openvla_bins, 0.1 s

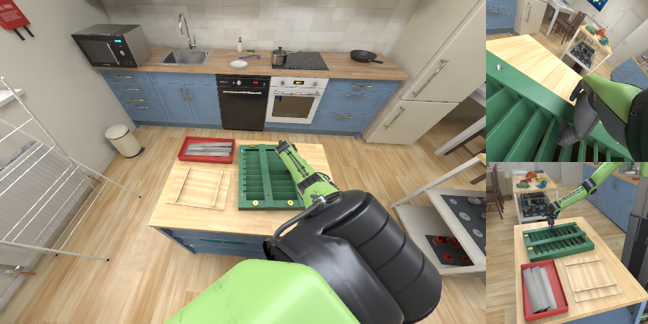R 295 53 916, -1 62 79, 100 1 0, 30, tips 16 15 107, 16 78 108, 6 44 74, -10 40 66. Base. Head -35 52. Camera 802, 0 -62 -79

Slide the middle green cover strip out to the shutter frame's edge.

123 129 121 127 133 132 80 128 128 128 128 128 128 128 128 128 128 128 128 128 128 128 128 128
